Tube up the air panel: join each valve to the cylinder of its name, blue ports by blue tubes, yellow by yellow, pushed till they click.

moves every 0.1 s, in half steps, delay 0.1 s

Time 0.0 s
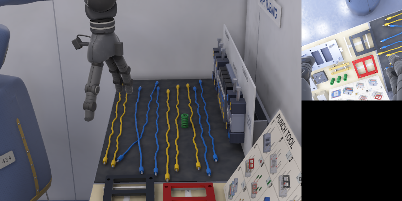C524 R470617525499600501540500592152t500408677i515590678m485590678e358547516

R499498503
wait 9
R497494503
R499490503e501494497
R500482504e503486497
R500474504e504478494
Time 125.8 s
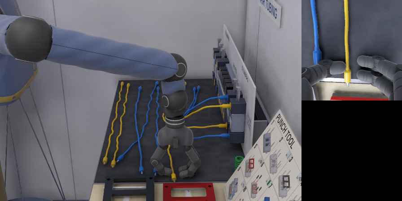C524 R515705572500600497600500499021t500477658i515520659m485521660e421577536

Ri500501501
R490496502500492500500i500501501
R484496503500486500500
Ri500501501
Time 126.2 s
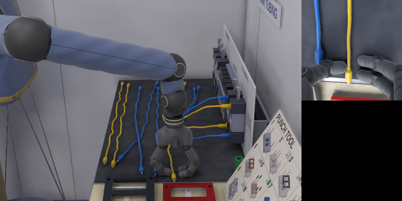C524 R513705572500600497600500503020t500478658i515520660m485521660e421577535

hold
R499498503
hold
hold
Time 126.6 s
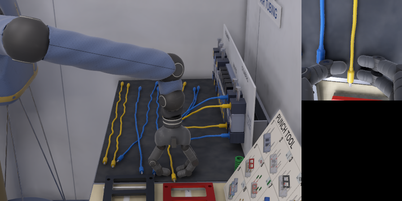C524 R513705572500600497600500505020t500478658i515520660m485521660e420577535

hold
Rt500505500i500496500m500496500
R499500503i500495500
Rm500496500
R498500501t500503500i500496500m500496500
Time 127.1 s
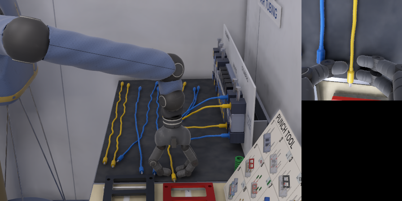C524 R513705572500600497600500505012t500483658i515517659m485518660e420577535

Ri500496501m500496501
R496498502t500503501i500496501m500496501
Rt500503500i500496501m500495500
R498496501t500504500i500496500m500498499
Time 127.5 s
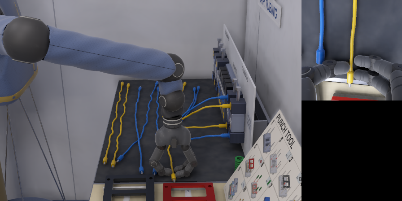C524 R513705572500600497600500505005t500485659i515512660m485514661e420577535

R498490501t500504500i500495500m500500499
R498482501t500505500i500495500
R499472503t500500499i500494499
R497464503i500494499
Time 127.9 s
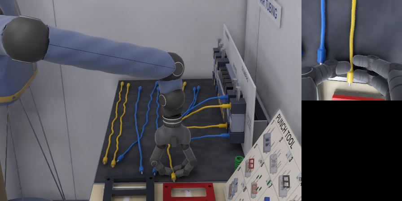C524 R513704572500600497600500505003t500487660i515510661m485515660e419577534

R496460502t500503497i500498498m500498499e496484500
R496460502t500506497i500498498m500497499e499482503
R499472503
Ri500497498
